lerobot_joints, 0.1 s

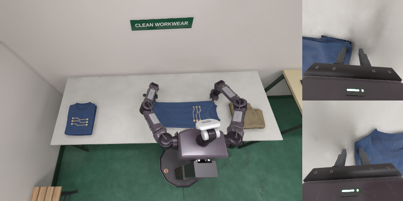R joints 85 30 -115 50 -67 17 24, 590 -303 29, -6 5 -100, -100 0 6, 36. L joints 84 30 -114 50 -68 17 23, 591 305 30, -6 -5 -100, 100 0 -6, 36. Torso joints 756. Base. Camera -144 279 1554, 44 3 -90, -1 -100 -4
{"right_j1.pos": 84.8, "right_j2.pos": 30.0, "right_j3.pos": -115.0, "right_j4.pos": 50.4, "right_j5.pos": -67.1, "right_j6.pos": 17.5, "right_j7.pos": 23.6, "right_grip.pos": 33, "left_j1.pos": 84.3, "left_j2.pos": 30.3, "left_j3.pos": -113.6, "left_j4.pos": 49.8, "left_j5.pos": -68.0, "left_j6.pos": 16.7, "left_j7.pos": 22.8, "left_grip.pos": 33, "t1.pos": 756.4, "forward.pos": 0.0, "left.pos": 0.0, "turn_left.pos": 0.0}

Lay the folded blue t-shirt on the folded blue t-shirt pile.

{"right_j1.pos": 84.7, "right_j2.pos": 30.5, "right_j3.pos": -114.0, "right_j4.pos": 50.2, "right_j5.pos": -64.2, "right_j6.pos": 15.4, "right_j7.pos": 24.1, "right_grip.pos": 39, "left_j1.pos": 84.3, "left_j2.pos": 30.6, "left_j3.pos": -112.8, "left_j4.pos": 49.8, "left_j5.pos": -65.0, "left_j6.pos": 14.6, "left_j7.pos": 23.0, "left_grip.pos": 38, "t1.pos": 756.4, "forward.pos": 0.0, "left.pos": 0.0, "turn_left.pos": 0.0}
